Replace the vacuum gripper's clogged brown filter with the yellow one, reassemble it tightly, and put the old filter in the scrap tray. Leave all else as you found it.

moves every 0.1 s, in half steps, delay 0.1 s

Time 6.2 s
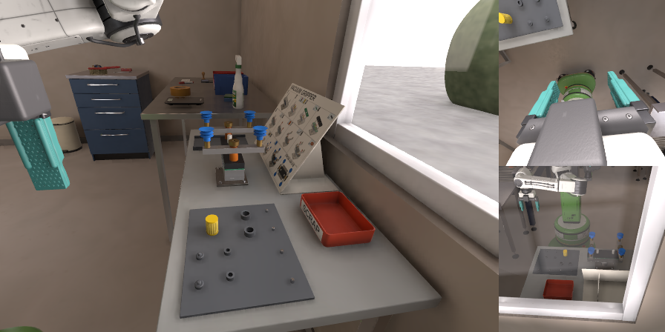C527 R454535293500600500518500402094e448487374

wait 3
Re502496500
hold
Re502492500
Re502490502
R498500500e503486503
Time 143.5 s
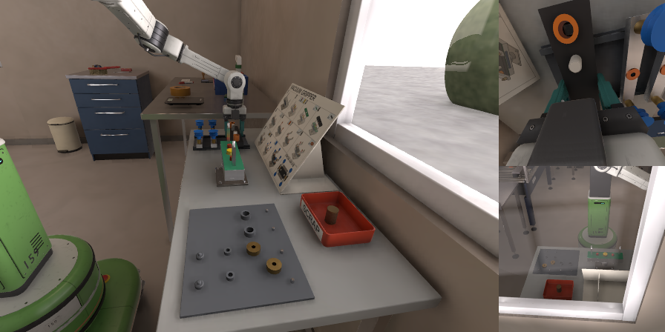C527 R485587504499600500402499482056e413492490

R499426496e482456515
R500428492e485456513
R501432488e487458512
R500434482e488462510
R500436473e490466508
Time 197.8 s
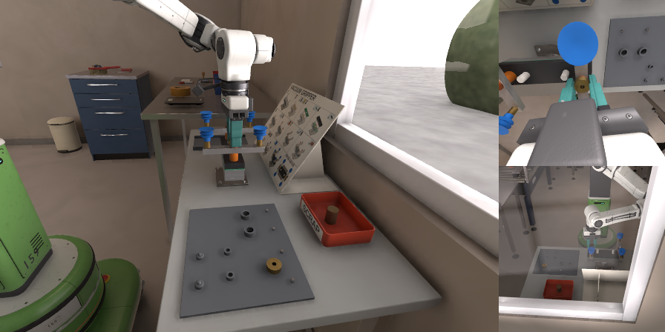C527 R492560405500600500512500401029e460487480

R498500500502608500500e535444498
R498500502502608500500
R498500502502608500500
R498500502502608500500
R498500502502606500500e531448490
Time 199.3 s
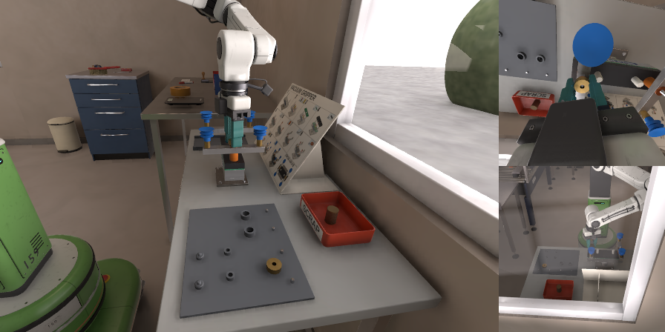C527 R492560405499600500468500595029e471468477

R502500500500608498500e502496498
R502500500500608500500e500502498
R502500500500600500510
R502498500500564500507
hold
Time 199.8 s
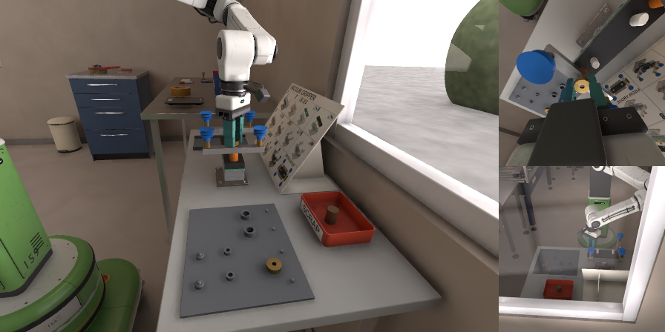C527 R492561405500600500557500582029e472466477

hold
R500500498500500500500
hold
R498500500500492500500
R500498500500456500500
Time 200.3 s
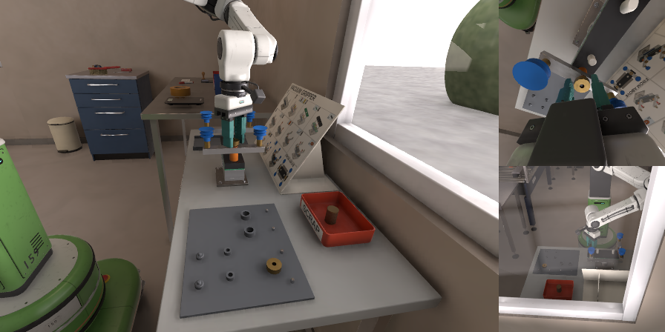C527 R492561405500600500560500580036e472466477

R500498500500416500500
R500500500500396500500
R500500500500394498500
R500500500500394498500
R498500500500392500500
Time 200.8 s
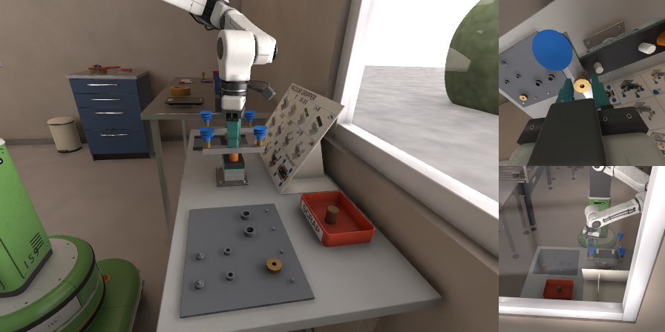C527 R492560405500600500486500599036e466477479

R500500500500392500500
R500500500500392500500
R500500500500392500500
R498500500500392500500
R500500500500392500500
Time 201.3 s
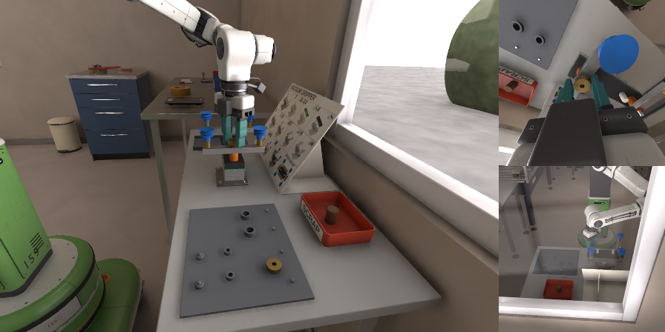C527 R492561405500600499410500543036e457491480

R500498500500392500500
R500500500502394500500
R498500500502394500500
R500500500500392500500
R500500500500392500500e479540485
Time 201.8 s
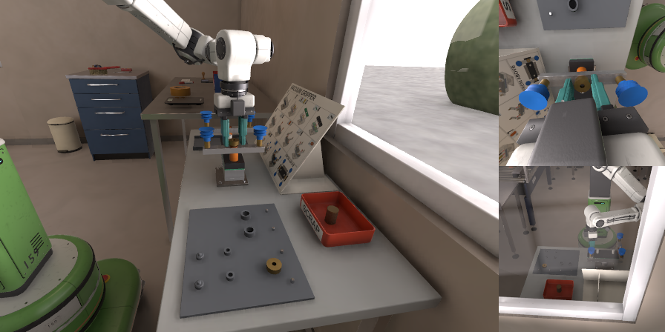C527 R492560405500600500414500449036e449507475

R500500500500392500500e493518492
R500500500502392498500e499506496
R500498500500392500500e500500498
R498498498500394500500e502498502
R500500500500394500500e500502500
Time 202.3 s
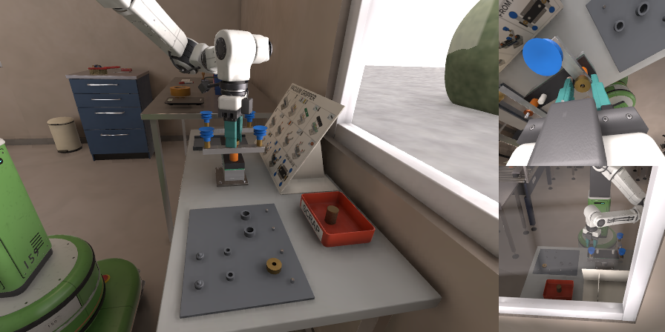C527 R492560405500600500495500400036e448509474

R500500500500392500500e498502500
R500500500500392500500e502498500
R498500500500392500500e502498502
R500500500500392500500e498502500
R500498500500392500500e496506499
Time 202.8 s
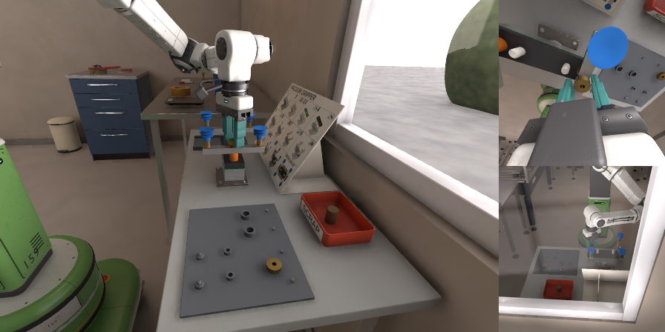C527 R492561405500600500580501440036e448509474

R500498500500392500500e497506497
R498500500500400498500e491512494
R500500500500436498500
hold
hold
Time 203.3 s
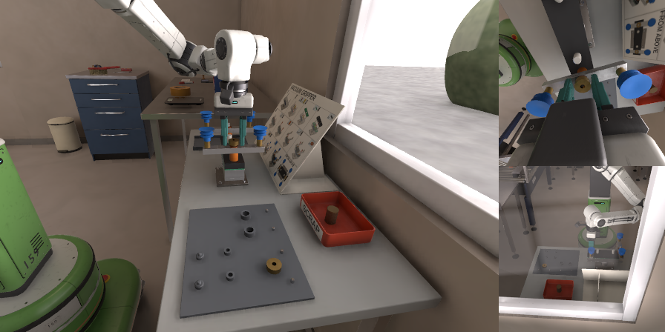C527 R492560405500600500599500513036e446512473

R500500498500500500464
hold
hold
hold
R500498500
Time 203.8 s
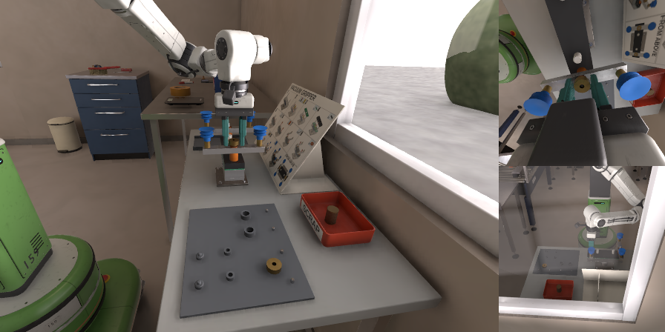C527 R492561405500600500599500513029e446512473

hold
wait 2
R500498500500544500500e515472516
R500498500500588500500
R500498500500606500500e535438526
R500498500500608500500
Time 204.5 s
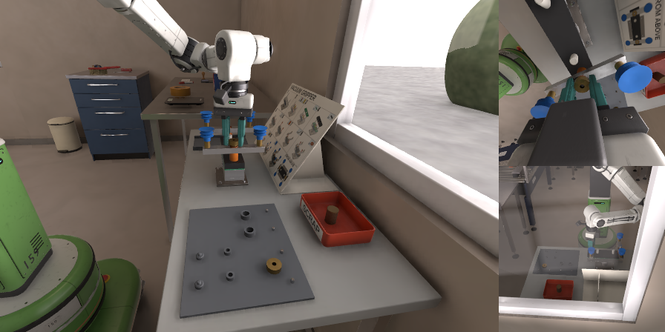C527 R492561405500600500596500474029e451504476

R500498500500608500500
R500498500500608500500e534438514
R500498500500608500500
R500498500500608500500
R500498500500608500500e532444503
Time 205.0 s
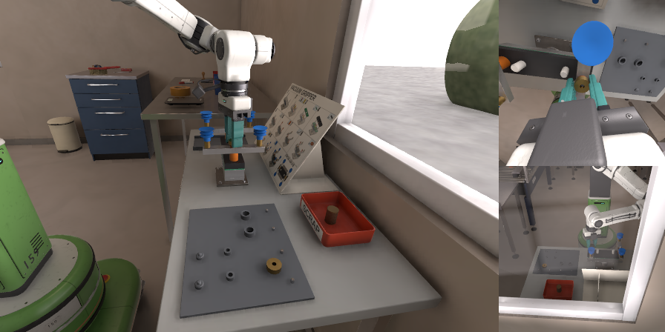C527 R492561405500600500531500405029e459489480

R500498500502608500500
R500498500502606500500
R500498500502606500500e531448497
R500498500502608500500
R500498500500608500500
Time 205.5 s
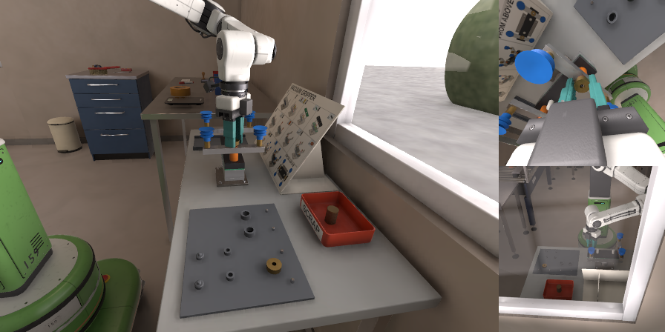C527 R492561405500600500439500421029e467475479

R500498500500608500500e529448490
R500498500500608500500e525456489
R500498500500608500500e509482496
R500498500500608500500e502496498
R500498500500608500500e500500500
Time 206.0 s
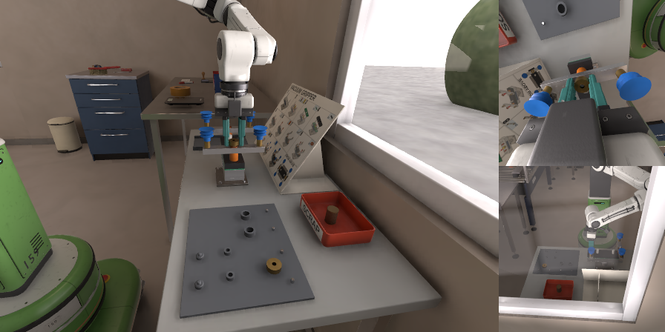C527 R492561405500600500400500507029e471468477

R500498500500608498500e496506501
R500498500500608498500e498502500
R500498500500608500500e498504500
R500498500500608500500e502496498
R500498500500608500500e500500500
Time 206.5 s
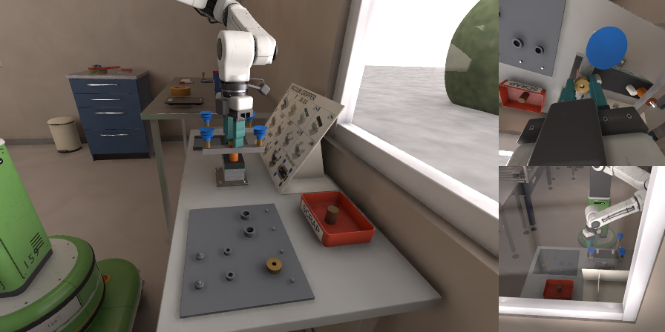C527 R492561405500600500451500587029e471468477

R500498500500608500500e502496498
R500498500500608500500e500498502
R500498500500608500500e502496498
R500498500500600500510e502496498
R500498500500564500507
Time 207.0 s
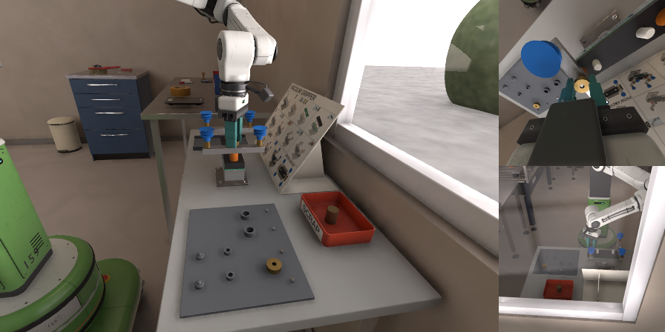C527 R492561405500600500544500590029e472468477

hold
R500498500500504500500
R500500500500494500500
R500500500500456500500
R500500500500416500500
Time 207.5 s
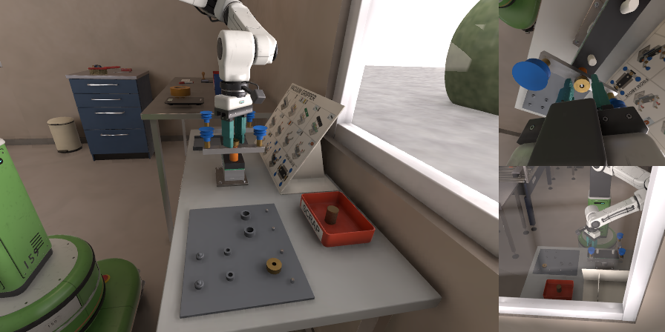C527 R492561405500600500557500582036e471468477

R498500500500396500500
R498500500500392500500
R500500500500392498500
R500500500500392500500
R500498500500392500500
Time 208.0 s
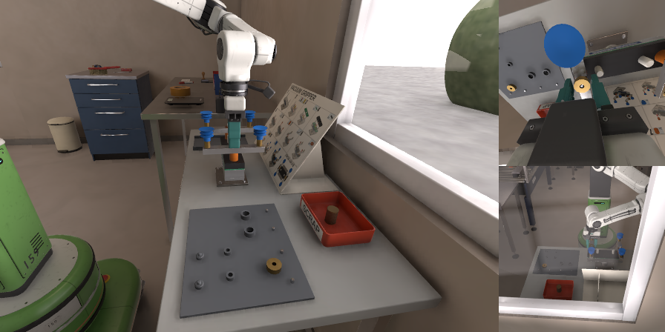C527 R492561405500600500467501594036e464481480

R500498500500392500500
R500500500502394500500
R500500500500394500500
R500500500500392500500
R498500500500392500500
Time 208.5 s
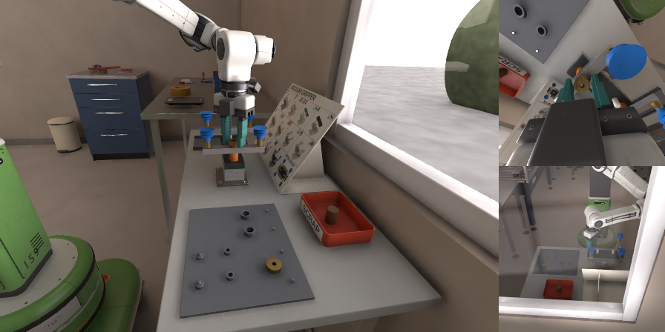C527 R492561405500600499403500525036e455495479

R500500500502392500500
R500500500502392500500
R500500500500392500500
R500500500500394498500e479536485
R498500500500394500500e493512494
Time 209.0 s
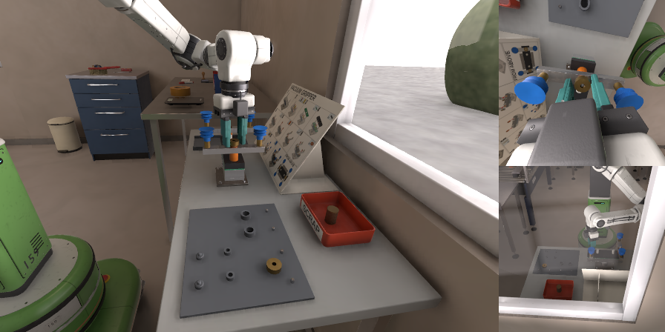C527 R492561405500600499426500433036e447509474

R500500500500392500500e498504498
R500500500500392500500e499504496
R500498498500392500500e502498498
R498498498500392500500e504496501
R498500500500392500500e500502500
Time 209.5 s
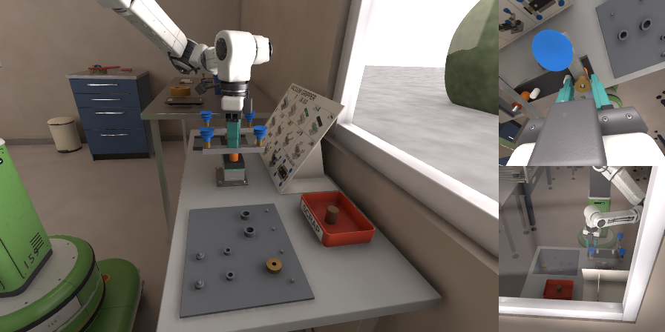C527 R492561405500600500514500401036e447510474

R500500500500394500500e497506497
R500500500500394500500e500500500
R500500500500392500500e500498502
R500500500500392500500e498502500
R500498500500392500500e496506499
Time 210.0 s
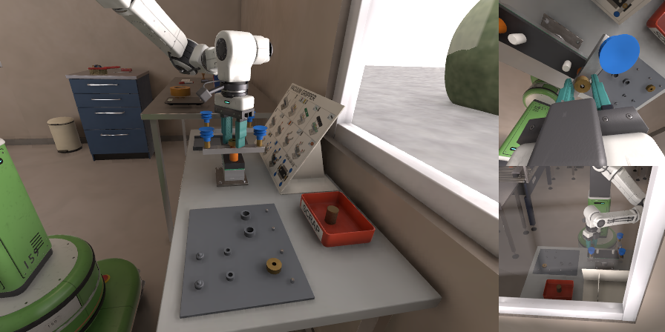C527 R492561405500600500590500457036e447510474

R500498500500400500500e486522491
R500500500500436500500
R500500500500474498500
hold
R498498500500502500464
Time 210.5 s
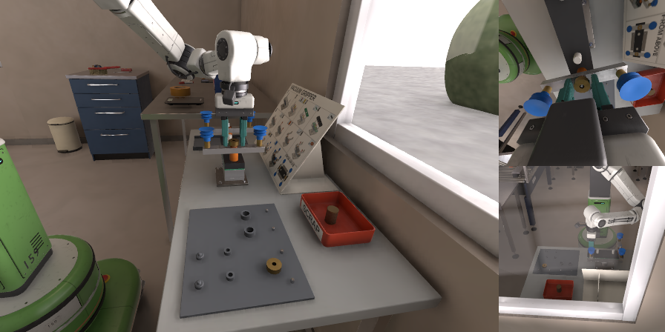C527 R492561405500600500599500514036e445514472

hold
hold
R500500500500500500500
hold
hold
